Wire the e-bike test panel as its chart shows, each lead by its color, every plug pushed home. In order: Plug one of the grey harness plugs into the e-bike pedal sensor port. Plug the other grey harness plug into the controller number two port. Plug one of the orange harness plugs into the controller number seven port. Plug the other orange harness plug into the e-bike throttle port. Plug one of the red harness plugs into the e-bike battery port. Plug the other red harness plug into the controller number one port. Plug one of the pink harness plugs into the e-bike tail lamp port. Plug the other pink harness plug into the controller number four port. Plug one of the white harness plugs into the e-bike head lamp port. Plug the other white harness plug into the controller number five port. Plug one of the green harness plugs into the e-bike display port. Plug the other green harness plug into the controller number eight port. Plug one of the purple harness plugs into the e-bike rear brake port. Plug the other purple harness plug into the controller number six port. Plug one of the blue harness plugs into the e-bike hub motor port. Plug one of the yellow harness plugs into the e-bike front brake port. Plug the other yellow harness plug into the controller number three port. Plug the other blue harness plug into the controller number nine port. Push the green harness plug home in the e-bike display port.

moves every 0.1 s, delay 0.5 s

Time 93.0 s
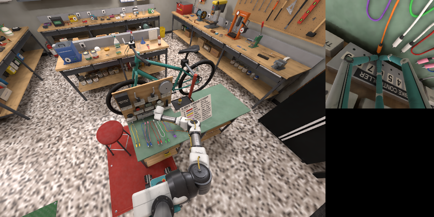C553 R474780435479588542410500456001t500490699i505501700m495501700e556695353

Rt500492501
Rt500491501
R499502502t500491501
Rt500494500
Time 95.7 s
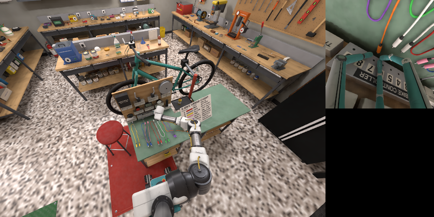C553 R475781435475588540413498450016t500471699i506503700m494503699e558695353

R499514501
R498511501
hold
hold
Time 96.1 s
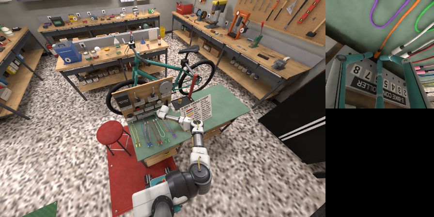C553 R476785433464587533422491438016t500471699i506503700m494503699e562695351

Rt500502500i497499500m502499500
R499505503t500504500i496498500m504498500
hold
R498506502t500504500
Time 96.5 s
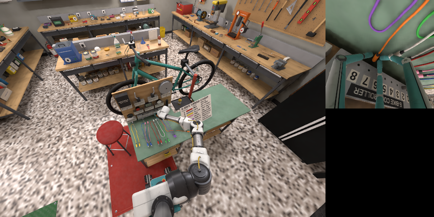C553 R476788433463587532423490437015t500471699i506503700m494503699e561696351

R499507502t500504500
R499508502t500504500
Rt500504500
hold
Rt500499500i497499499
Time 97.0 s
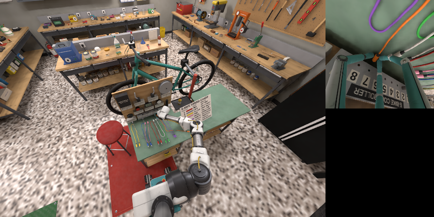C553 R476788433463587532423490437011t500475699i505502700m495502700e561696351

Rt500506498i489494495m512494495
Rt500513496i480489490m521489490
Rt500518494i475486486m526486486
Rt500517495
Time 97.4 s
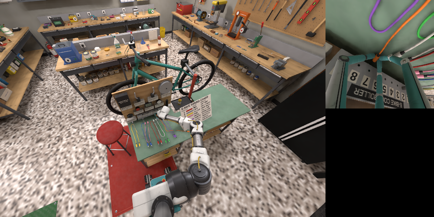C553 R476788434463587532423490437008t500478699i504502700m494502700e561697352

Ri475487487
hold
hold
R499504502
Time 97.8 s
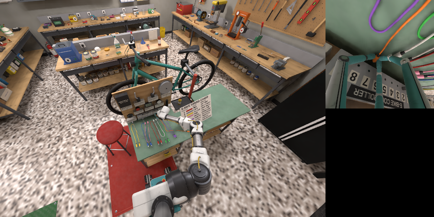C553 R476788434463587532423490437005t500480698i503501699m495500699e561697352

R499503502
R498502502
hold
R499501502
R499499502t500510498i482491492m519492492
R498496500501504498500
R497492497502509497500
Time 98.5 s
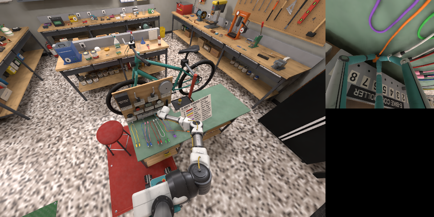C553 R476788433463587532423490437005t500481698i503501699m496500699e561697351

R495489495503513495500
R495485496504516495500
R495485498504516496500
R496487499504514497500
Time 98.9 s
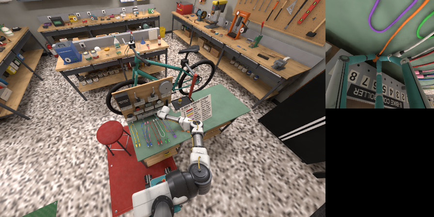C553 R476787433463587532422490438005t500480698i503501699m496500700e561696351

R497493500503509498500
hold
hold
hold
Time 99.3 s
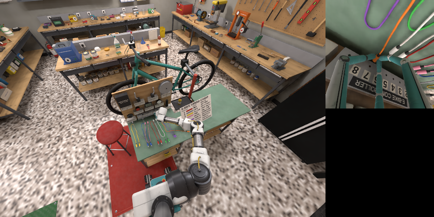C553 R476782432474587541413497451005t500480698i503501699m496500700e562697351

hold
R497503505499501499500
R496504507
R495504509499501499500
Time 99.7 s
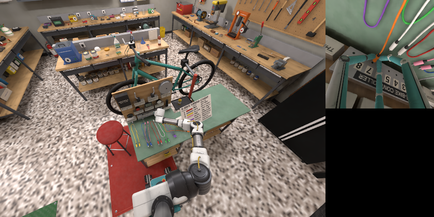C553 R476780431479587545409500458005t500480698i503501699m496500700e561698350

R496504508
R496502508
R496502507
R496502507
R496502507t500510497
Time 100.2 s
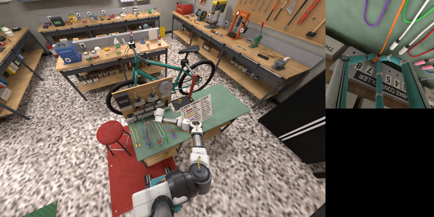C553 R475780433480587545409500459005t500480698i503501699m496500700e559698351

Rt500512496i478489490m521490490
R497501505t500514496i476488488m522489489
Rt500515496i474487487m524488488
Rt500509498i480491491m517492492
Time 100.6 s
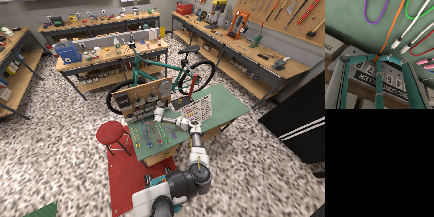C553 R475780434480587545409500459005t500481698i504500700m496500699e557698352

Ri483496493m516496493
Rt500504499i482495492m518495492
Rt500498503i498505500m501504500
hold
